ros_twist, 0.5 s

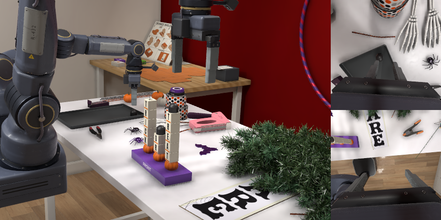R 321 -500 383, 0 0 -100, 0 -100 0, 110. L 656 360 75, -1 -1 -100, -45 -89 1, 40. Base. Camera -251 -1272 571, 53 80 -27, 84 -54 3

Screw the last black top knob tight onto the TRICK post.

right_twist: {linear: {x: 0.000, y: 0.000, z: 0.000}, angular: {x: 0.00, y: 0.00, z: 0.00}}
right_gripper: {position: 0.110}
left_twist: {linear: {x: 0.015, y: 0.035, z: -0.018}, angular: {x: 0.00, y: 0.01, z: 0.18}}
left_gripper: {position: 0.040}
cmd_vel: {linear: {x: 0.000, y: 0.000}, angular: {z: 0.000}}
